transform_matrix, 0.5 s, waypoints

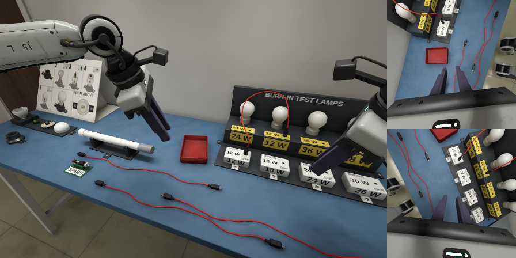R 487 -189 185, 34 10 -94, 77 -60 21, 29. L 527 186 184, 28 -26 -92, -93 -31 -20, 29. Base. Camera 157 20 453, 82 19 -55, 22 -97 0
right matrix: 0.546 0.767 0.337 0.487 0.791 -0.604 0.095 -0.189 0.277 0.215 -0.937 0.185; gripper: 0.029
left matrix: 0.233 -0.931 0.283 0.527 -0.915 -0.308 -0.260 0.186 0.329 -0.198 -0.923 0.184; gripper: 0.029
base: 0.000 0.000 0.000

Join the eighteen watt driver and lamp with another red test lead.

right matrix: 0.334 0.941 0.053 0.427 0.916 -0.311 -0.254 -0.144 -0.223 0.134 -0.966 0.141
left matrix: 0.036 -0.993 0.113 0.478 -0.979 -0.013 0.204 0.305 -0.201 -0.118 -0.972 0.141
